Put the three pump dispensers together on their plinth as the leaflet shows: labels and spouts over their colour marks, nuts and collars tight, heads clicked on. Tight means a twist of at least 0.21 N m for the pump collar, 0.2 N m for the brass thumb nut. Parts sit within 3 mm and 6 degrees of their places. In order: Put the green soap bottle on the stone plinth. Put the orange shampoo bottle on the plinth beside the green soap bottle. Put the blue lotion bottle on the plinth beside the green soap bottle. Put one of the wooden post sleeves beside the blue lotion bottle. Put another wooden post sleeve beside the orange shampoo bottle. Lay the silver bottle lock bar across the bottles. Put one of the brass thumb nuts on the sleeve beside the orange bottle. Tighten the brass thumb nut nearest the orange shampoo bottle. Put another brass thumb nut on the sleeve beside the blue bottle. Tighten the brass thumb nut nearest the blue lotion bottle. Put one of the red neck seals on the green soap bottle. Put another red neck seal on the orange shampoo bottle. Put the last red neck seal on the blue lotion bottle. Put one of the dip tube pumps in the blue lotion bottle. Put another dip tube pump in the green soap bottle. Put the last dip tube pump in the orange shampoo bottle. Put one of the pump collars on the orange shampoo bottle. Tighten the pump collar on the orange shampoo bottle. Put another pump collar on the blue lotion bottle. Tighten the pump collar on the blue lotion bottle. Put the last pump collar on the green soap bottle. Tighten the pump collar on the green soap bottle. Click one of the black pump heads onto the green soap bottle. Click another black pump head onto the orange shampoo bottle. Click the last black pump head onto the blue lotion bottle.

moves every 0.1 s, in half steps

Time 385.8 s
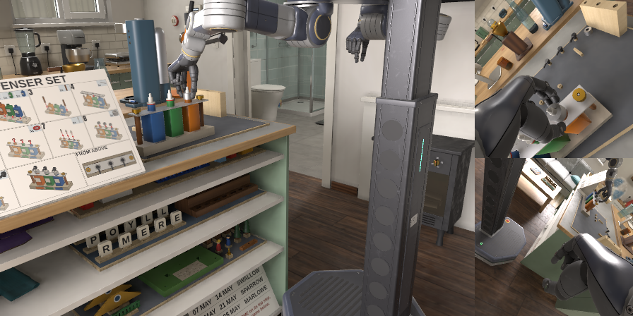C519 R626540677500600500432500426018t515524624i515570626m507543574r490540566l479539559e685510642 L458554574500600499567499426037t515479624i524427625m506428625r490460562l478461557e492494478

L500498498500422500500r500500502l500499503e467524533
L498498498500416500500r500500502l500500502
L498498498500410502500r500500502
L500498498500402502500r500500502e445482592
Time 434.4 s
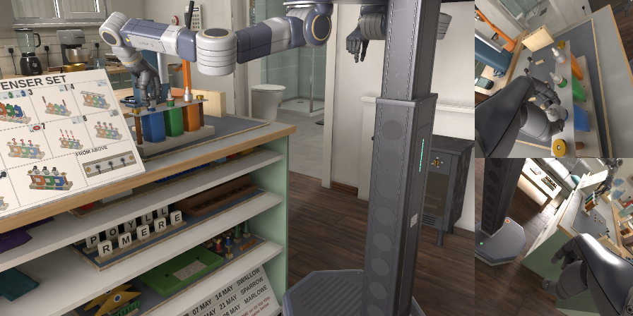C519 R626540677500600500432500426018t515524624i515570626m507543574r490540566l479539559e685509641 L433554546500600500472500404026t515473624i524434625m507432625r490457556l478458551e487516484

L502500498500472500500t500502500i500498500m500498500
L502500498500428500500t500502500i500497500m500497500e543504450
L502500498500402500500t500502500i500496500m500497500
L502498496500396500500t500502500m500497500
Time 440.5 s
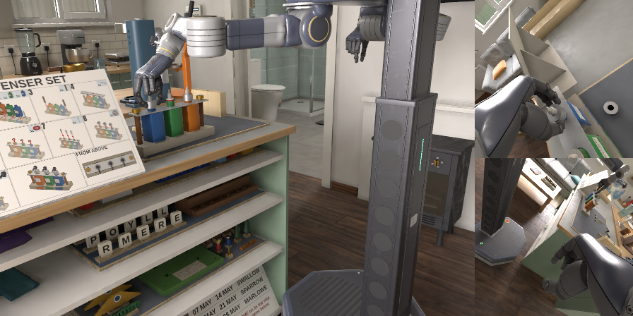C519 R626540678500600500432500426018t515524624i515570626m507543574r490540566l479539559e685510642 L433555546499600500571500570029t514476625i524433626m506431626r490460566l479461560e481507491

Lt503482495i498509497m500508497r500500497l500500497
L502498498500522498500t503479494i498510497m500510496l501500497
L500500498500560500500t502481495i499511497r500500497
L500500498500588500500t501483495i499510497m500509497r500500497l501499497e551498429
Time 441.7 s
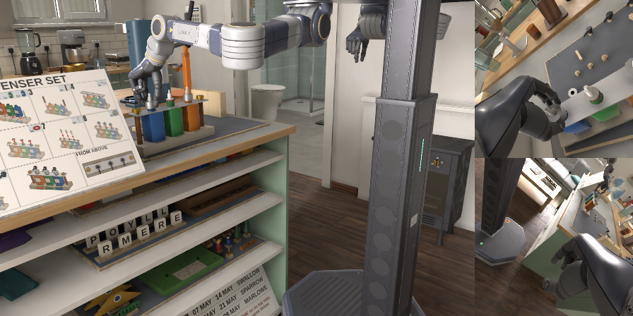C519 R626540677500600500432500426018t515524624i515570626m507543574r490540566l479539559e685509642 L433555546500600499578500438026t516474624i524434625m506433625r490459557l479459552e502513469

Lt499486496l500499499
Lt499486497i499507498r500499499
Lt500482495i499509497m500507497r499499500
Lt501474492i498513496m500512496
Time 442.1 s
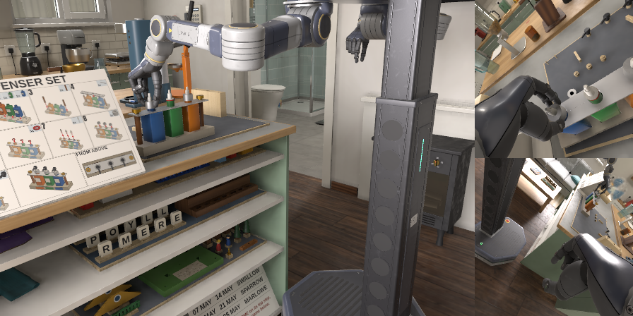C519 R626540677500600500432500426018t515524624i515570626m507543574r490540566l479539559e685509642 L433555546500600500578500438025t515474624i524435625m506433625r490458556l478458551e502513469

L502498498500506500500t501473491i498513496
L502498498500528500500i498513496r500499500
L502498498502550500500t501474491r500499499
L502498498502558500500t501476492e489518511
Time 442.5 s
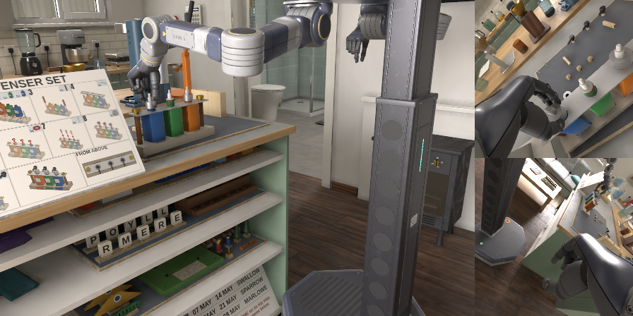C519 R626540677500600500432500426018t515524624i515570626m507543574r490540566l479539559e685509642 L433555546500600500560500420024t516473624i525435625m506433625r490457556l478458551e501516470

L502498500500560500500t500477493i498512497m500511496
L502498500500560500500t499479493i498511497m500510496
L502498500500560500500t497480494m500508497
L502500500500560500500t495481494i498511497e469502529
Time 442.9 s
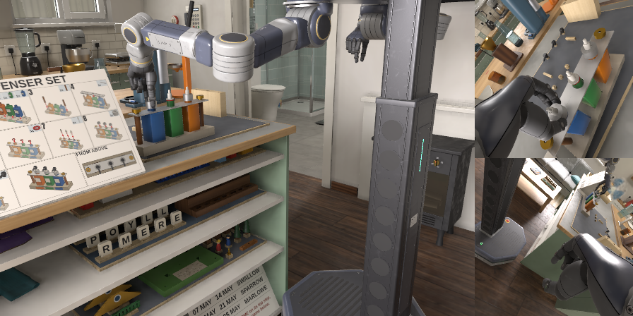C519 R626540677500600500432500426018t515524624i515570626m507543574r490540566l479539559e685509642 L433555546500600500520500402024t520473624i524434626m506434625r490457556l478458551e496519474

L502498500500552500500t493481494m500507497
L500498498500530500500i499509497
Lt492482494
L500498498500502502500
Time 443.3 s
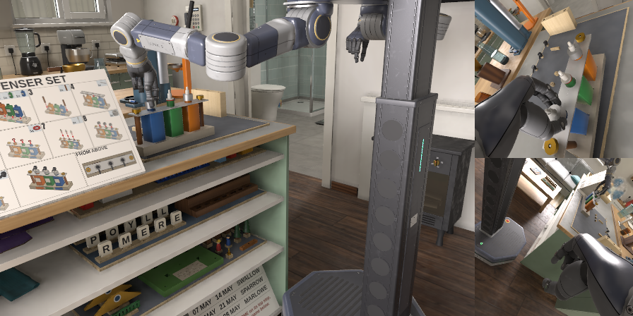C519 R626540677500600500432500426018t515524624i515570626m507543574r490540566l479539559e685509642 L433555546501600500502500400023t520473624i524436625m506434625r490457556l478458551e492519478

Lt490480494m500508497
Lt490479493m500509497
Lt495487496i499506498m500506498
Lt498497500i500501500m500502500
Lt500501500i500499500m500499500
Lt499503500i500498500m501497500
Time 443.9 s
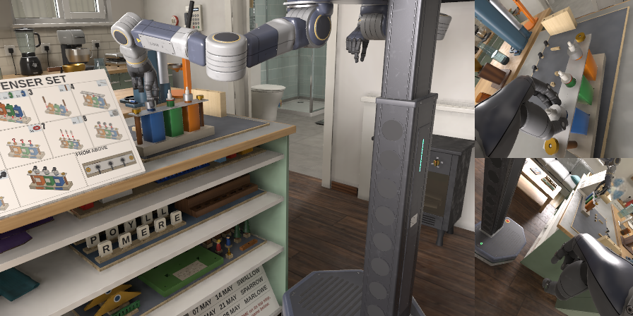C519 R626540677500600500432500426018t515524624i515570626m507543574r490540566l479539559e685509642 L433555546500600500502500400026t522474625i525435625m505433625r490457556l478458551e492519478

L500500498500490500500t499503500i500497500m500496500
L500500498500462500500t498504500i500493500m500495500r500501501l500500501e522498478
L502500498500436500500t496504500i499494500r500502504l500502504
L504498496500424500500t495503500m501498500r500501503l500501503
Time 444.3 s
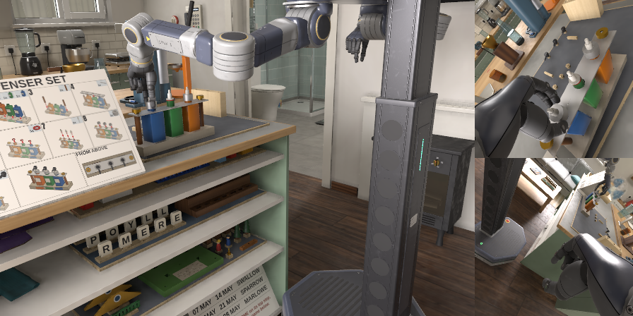C519 R626540677500600500432500426018t515524624i515570626m507543574r490540566l479539559e685509642 L433555546500600500535500406036t519479624i524429625m505428625r490458558l478459553e496518474

L504498498500432500500t495494500i499505500m501505500r500502509l501502508e528480473
L502500500500462500500t497494500i500504500m501505500
Lt499494500i500504500m500505500l501501505
Lt500498500i500502500
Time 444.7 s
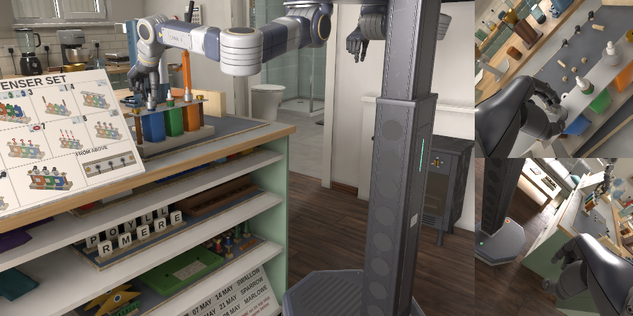C519 R626540677500600500432500426018t515524624i515570626m507543574r490540566l479539559e685509642 L433555546500600500556500417028t515475625i524432625m506432625r490460566l479461560e500516470

Lt501487497i499506499m500505498r500500499l500500499
Lt502476492i498511497m499510496r500500497l500500497
Lt503470489i498514496m499513495l501500497
Lm499513495r500500497
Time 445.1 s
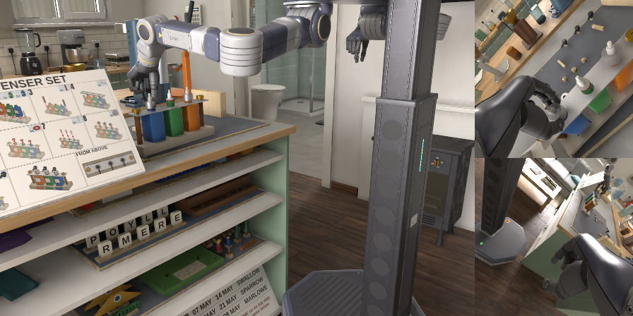C519 R626540677500600500432500426018t515524624i515570626m507543574r490540566l479539559e685509642 L433555546500600500556500417024t515472624i524433625m505433625r490460563l479461557e500516470

L502498498500508502500t503472490i498515496m500514495r500500497l501499498
L502498500500530500500t503473490l501500498
L500498500500552500500t503474491i498514496r500500497l500500498
L500498500500562500500t501476492i498513496m500511496r500500497l500500498e470506527
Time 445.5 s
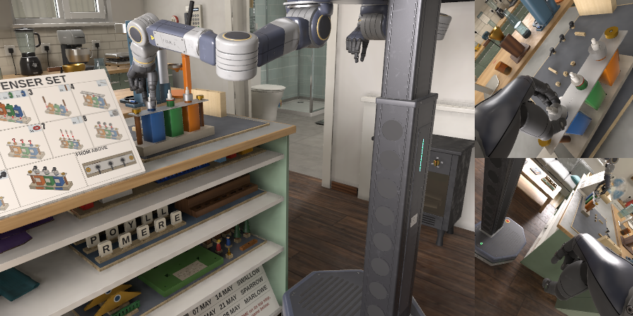C519 R626540677500600500432500426018t515524624i515570626m507543574r490540566l479539559e685509642 L432555546500600500532500405024t520473624i523433626m505435625r490460560l479461555e498518473

L502498500500556500500t497478493i499512497m500509497l500500498
L504498500500534500500t493479493m501506497r500499497l500499498
Lt489481494i499511497m501505498l500499498
Lt488482494m501504498
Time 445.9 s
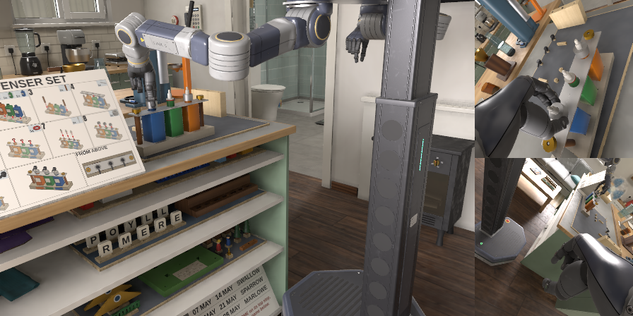C519 R626540677500600500432500426018t515524624i515570626m507543574r490540566l479539559e685509642 L432555546500600500513500401024t523472624i523433626m505436625r490459557l478459552e494518476

Lt487482494r500499499l500499499
Lt494489497i500507498m501503499
Lt499497500i500502500m500501500
Lt501501500i500499500m500499500r500501501l500501501
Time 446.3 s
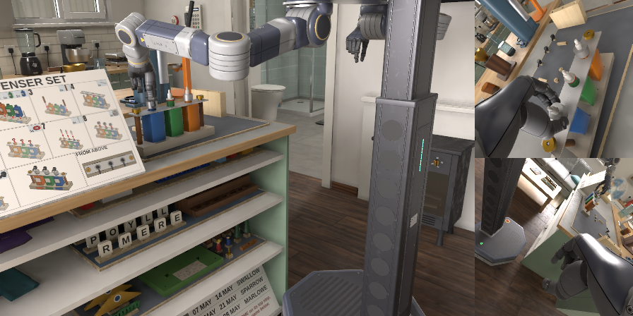C519 R626540677500600500432500426018t515524624i515570626m507543574r490540566l479539559e685509641 L433555546500600500513500401025t524474625i524432626m505435625r490459557l478459551e494518476

Lt500502500i500498500m500498500
L502494498t499503500i500496500m500497500
L502480498t498505500i500495500m500495500r500500501
L500460500500498500500t495504500m500495500r500500502l500500503
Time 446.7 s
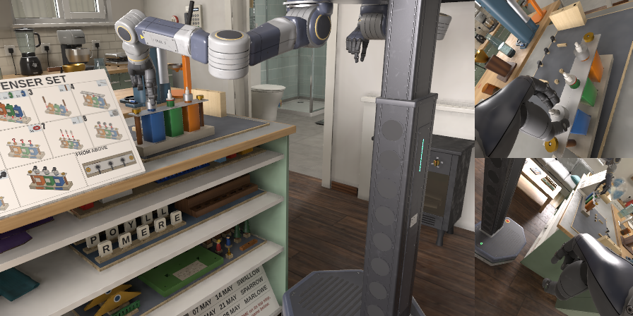C519 R626540677500600500432500426018t515524624i515570626m507543574r490540566l479539559e685509641 L433552546500600500512500401034t523478625i523428626m505431625r490460558l478460552e494518476

L498440502500490500500t494503500i500498500m501496500r500499505e498466496
L496432504500480500500t494504500i500497500m501494501r500500504l501501503e499458494
L497448506500470500500r500501503l501502503e501464494
L493466509500464500500t498503500m500497500r500501503l501501503e507474491
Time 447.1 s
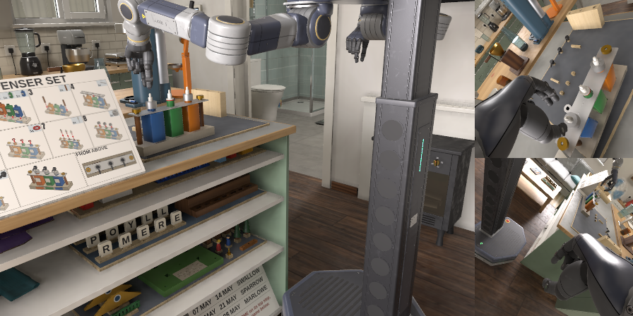C519 R626540677500600500432500426018t515524624i515570626m507543574r490540566l479539559e685509642 L432540548500600500529500404043t516482625i523424626m506424626r490460563l479461557e493510475

L491482509500462500500l501501502e505480493
L491490507500462500500t499501500l500500502e507484493
L493496507500462502500r500500502e505482493
L493498509500462502500t499500500m500499500e507478493
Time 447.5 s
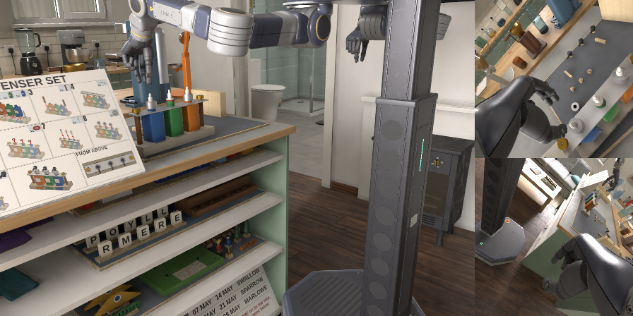C519 R626540677500600500432500426018t515524624i515570626m507543574r490540566l479539559e685509642 L429538550500600500555500417044t516483625i523424626m506424625r490461565l479462559e495506474

L493502511500462500500r500499501l500499501e504474498
L493504511500462500500
L491504511500462502500
L491506509500462502500
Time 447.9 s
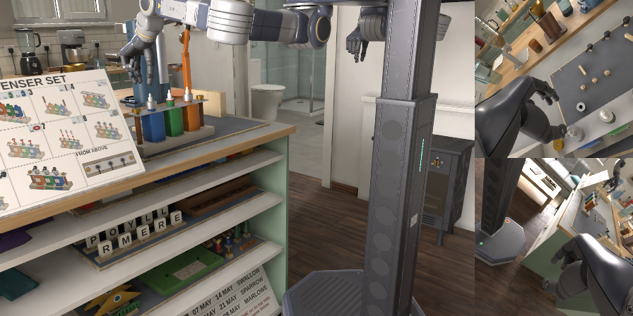C519 R626540677500600500432500426018t515524624i515570626m507543574r490540566l479539559e685510642 L427539552500600500577500436044t515483625i523424626m506423625r490460566l479461560e495500474

L493510509500462500500
L493512511502462500500
L493514509500462500500
L493516509500462500500e482476522
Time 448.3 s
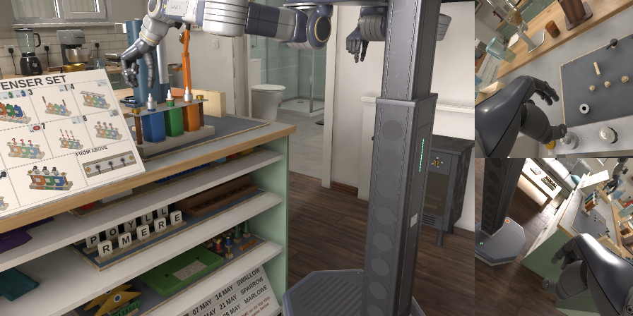C519 R626540677500600500432500426018t515524624i515570626m507543574r490540566l479539559e685510642 L425542555500600500592500460044t515483625i523424626m506423625r490460566l479461560e493496477

L491516509500462500500
L491518511500462502500
L493522511500462502500
L493524509500462500500
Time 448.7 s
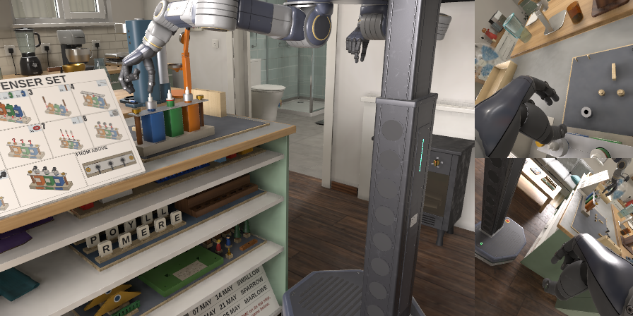C519 R626540677500600500432500426018t515524624i515570626m507543574r490540566l479539559e685509642 L423547557500600500599500488044t515483625i523424626m506423625r490460566l479461560e488493483

L493526509500462500500
L491528509500462500500e472498541
L491530509500462500500
L493532509500462500500
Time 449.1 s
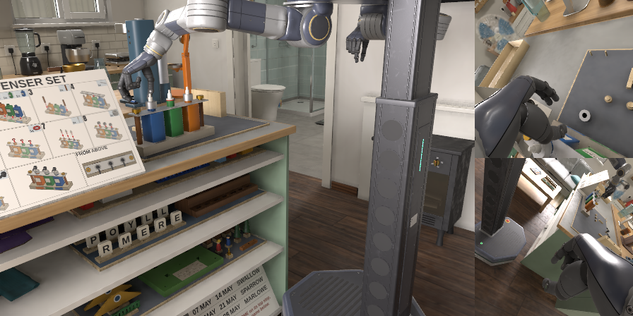C519 R626540677500600500432500426018t515524624i515570626m507543574r490540566l479539559e685509641 L421553560500600500599500517044t515483625i523424626m506423625r490460566l479461560e482494491

L493538509500462500500
L491544509500462500500
L493552511500462500500e475522551
L493560509500464500500
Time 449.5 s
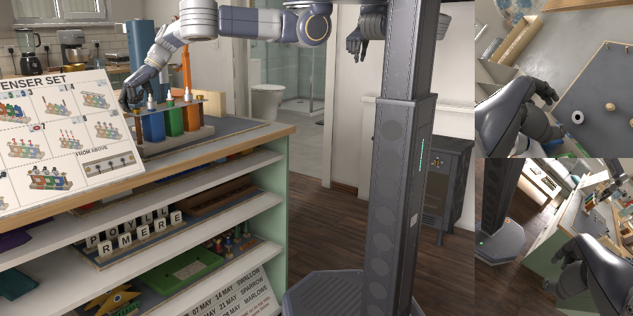C519 R626540677500600500432500426018t515524624i515570626m507543574r490540566l479539559e685509641 L419564562500600500590500544044t515483625i523424626m506423625r490460566l479461560e476499501

L493574509498468502500
L495580507498474500500
L498564502500484500500
L500540498e496518517
